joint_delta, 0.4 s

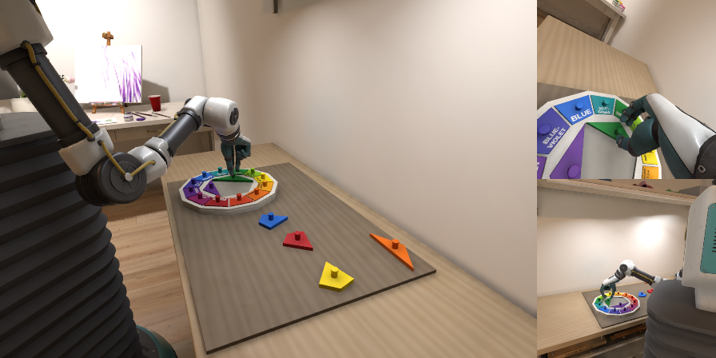R joints 7 17 106 28 -73 -13, 481 -275 63, 3 2 -100, 95 32 3, 23, tips 14 27 125, 24 66 126, 7 65 125, -10 40 66, -21 39 59. Torso joints 357. Base. Camera -254 -800 407, 81 44 -39, 47 -88 -3

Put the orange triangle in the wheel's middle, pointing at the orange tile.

R451619529544544622499t500501500i500500500m500500500r500500500l500500501 B500500500
